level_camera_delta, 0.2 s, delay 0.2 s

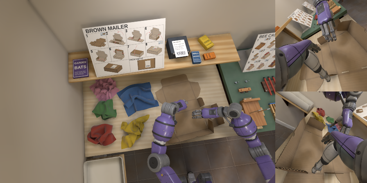R 426 1116 190, -7 100 1, -100 -7 6, 96, tips 15 -13 123, 21 106 124, 4 106 125, -13 106 122. L 261 1094 241, -2 100 5, -90 0 -44, 96, tips 15 12 123, 21 -106 124, 4 -106 126, -12 -107 122. Base. Camera 1216, -1 95 32, 100 1 0

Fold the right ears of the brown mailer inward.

Rt500500500i500501500m500501500r500501500 L500500501t500500500i500501500m500500500r500500500 B534500499
